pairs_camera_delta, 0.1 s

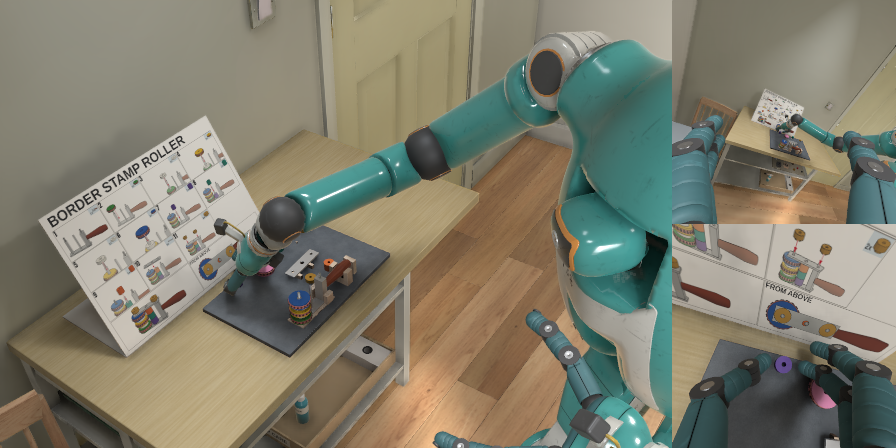R -184 91 1443, -42 42 81, 33 -76 57, 35, tips 0 -22 145, 12 36 146, -12 23 147. L 155 154 762, -68 -36 63, 61 -76 22, 126, tips 0 75 145, 12 -74 147, -12 -74 147. Base. Camera 993, -5 -78 -62

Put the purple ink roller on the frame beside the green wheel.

R: position x=+0 y=+4 z=+3 rotation rx=+0.0 ry=-0.1 rz=+0.0 grip=+1 thumb thumb_x=+0 thumb_y=-2 thumb_z=+1 index index_x=+0 index_y=-1 index_z=+0 middle middle_x=+0 middle_y=+0 middle_z=+0 | L: position x=+0 y=+0 z=+0 | base forward=+0 left=+0 turn_left=+0.0
